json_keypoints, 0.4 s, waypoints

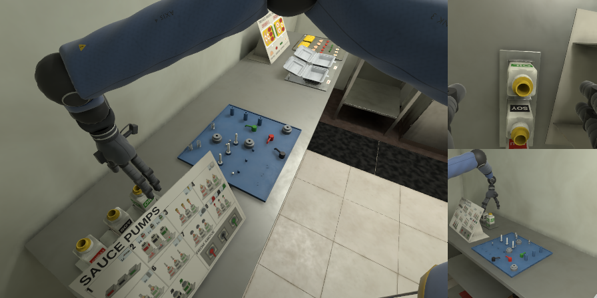R 910 -13 185, -6 -1 -100, -100 0 6, 148, tips 0 -86 178, 15 84 179, -15 84 179. Base. Camera 479 162 729, 35 -58 -74, -85 -52 1
{"arm": {"points": [917.5, -12.3, 304.7, 993.5, -12.8, 179.6, 826.1, -13.5, 190.4], "thumb": [0.0, -86.3, 177.7], "index": [15.2, 83.9, 179.0], "middle": [-15.2, 83.9, 178.9]}, "base": [0.0, 0.0, 0.000]}

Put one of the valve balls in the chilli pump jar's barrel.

{"arm": {"points": [914.2, -59.0, 304.4, 975.3, -67.9, 180.4, 838.3, -52.3, 188.8], "thumb": [0.0, -72.7, 177.0], "index": [15.2, 66.2, 178.5], "middle": [-15.2, 66.2, 178.4]}, "base": [0.1, 0.0, 0.000]}
